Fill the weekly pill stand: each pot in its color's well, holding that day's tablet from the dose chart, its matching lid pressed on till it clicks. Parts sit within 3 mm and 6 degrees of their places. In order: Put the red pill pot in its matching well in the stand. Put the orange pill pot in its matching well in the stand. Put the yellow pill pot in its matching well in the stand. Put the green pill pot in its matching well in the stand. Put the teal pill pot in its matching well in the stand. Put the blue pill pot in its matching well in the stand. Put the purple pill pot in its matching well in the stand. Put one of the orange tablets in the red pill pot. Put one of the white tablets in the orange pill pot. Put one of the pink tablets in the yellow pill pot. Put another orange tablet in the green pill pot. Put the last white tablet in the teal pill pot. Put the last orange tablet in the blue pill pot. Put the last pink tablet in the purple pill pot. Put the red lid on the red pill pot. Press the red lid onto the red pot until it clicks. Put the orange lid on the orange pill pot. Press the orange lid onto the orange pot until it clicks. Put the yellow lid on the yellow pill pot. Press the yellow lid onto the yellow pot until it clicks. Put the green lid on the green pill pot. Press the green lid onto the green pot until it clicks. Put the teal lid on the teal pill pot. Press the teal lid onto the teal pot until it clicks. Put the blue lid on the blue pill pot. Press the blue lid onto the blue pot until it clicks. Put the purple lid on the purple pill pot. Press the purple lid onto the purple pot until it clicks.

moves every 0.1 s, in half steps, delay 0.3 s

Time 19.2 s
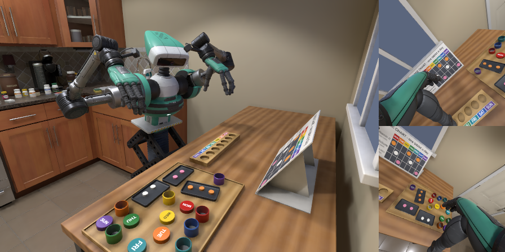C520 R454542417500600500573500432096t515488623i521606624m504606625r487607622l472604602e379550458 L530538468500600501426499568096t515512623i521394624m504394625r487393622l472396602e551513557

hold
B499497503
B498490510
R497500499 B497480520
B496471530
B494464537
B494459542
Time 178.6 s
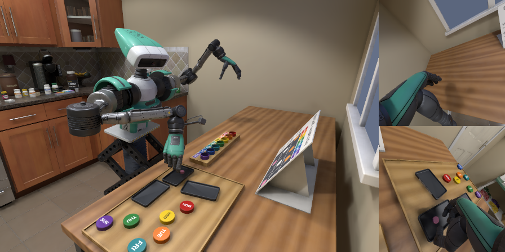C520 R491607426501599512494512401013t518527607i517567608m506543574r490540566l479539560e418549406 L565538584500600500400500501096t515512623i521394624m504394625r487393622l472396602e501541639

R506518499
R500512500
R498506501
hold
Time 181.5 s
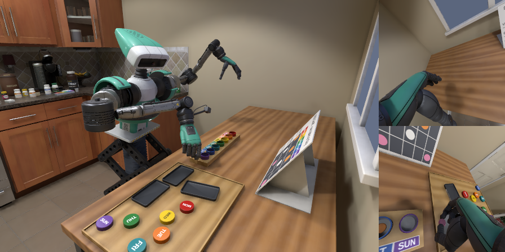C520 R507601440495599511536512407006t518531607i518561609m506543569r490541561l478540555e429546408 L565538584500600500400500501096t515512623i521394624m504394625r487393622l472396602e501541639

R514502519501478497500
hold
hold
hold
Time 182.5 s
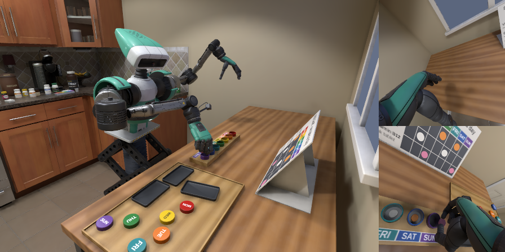C520 R516602450493599509559512420006t518531607i518561609m506543569r490541561l478540555e438546411 L565538584500600500400500501096t515512623i521394624m504394625r487393622l472396602e501541639

R507512503t500502499i500497498
R500508500t500501500i500499500
Rt500499500i500501500
Rt500498500
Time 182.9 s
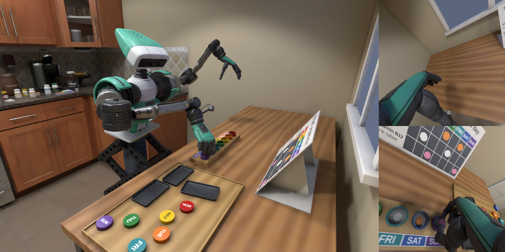C520 R519604452493599509559512420006t518531607i518561609m506543569r490541561l478540555e442547412 L565538584500600500400500501096t515512623i521394624m504394625r487393622l472396602e501541639

Rt500497500i500503500
Rt500495500i500506499m500500502r500500501l500500501
Rt500498499i499505499m500500503r500500502l500499502
Rm500500504r500499503l501499503
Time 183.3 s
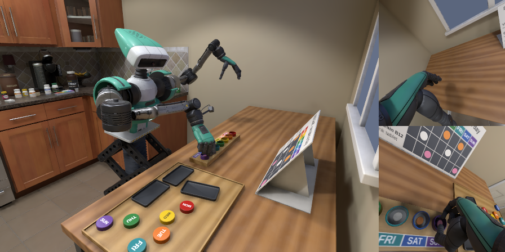C520 R519605452493599509559512420008t518530607i518561609m506543569r490541561l478540555e442548412 L565538584500600500400500501096t515512623i521394624m504394625r487393622l472396602e501541639

Rr500499503
Rm500500502r500500502
Rr500500502l500500501
Rl500500501
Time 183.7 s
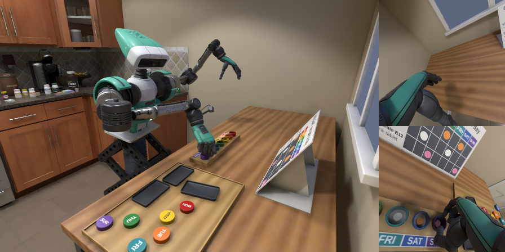C520 R519605452493599509559512420013t518527606i517567608m506543572r490540564l479539558e442548412 L565538584500600500400500501096t515512623i521394624m504394625r487393622l472396602e501541639

hold
R500496500
R500486500
R500474500
R500468500
R498470501501500502500
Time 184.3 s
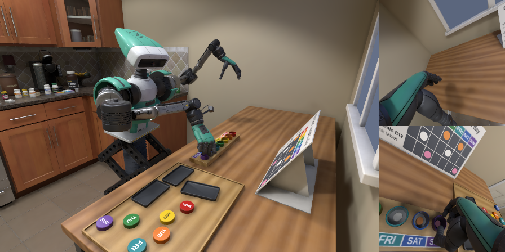C520 R519604452493599509559512420013t518527606i517567608m506543574r490540566l479539559e442547412 L565538584500600500400500501096t515512623i521394624m504394625r487393622l472396602e501541639

R498482501
R500494500
hold
hold
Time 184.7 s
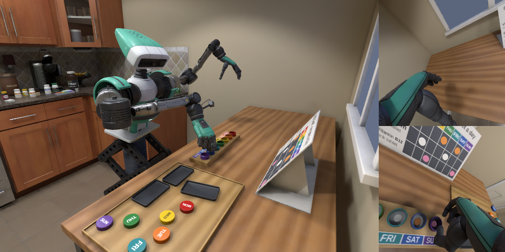C520 R519598452493599510559512420013t518527606i517567608m506543574r490540566l479539559e441545412 L565538584500600500400500501096t515512623i521394624m504394625r487393622l472396602e501541639

hold
Rt500498505i500504506m500500505
Rt500488514i498515515m499504521
Rt499473518i503529517m499525543
Rt500469512i505531509m500549543
Rt499474503i506521501m500558528
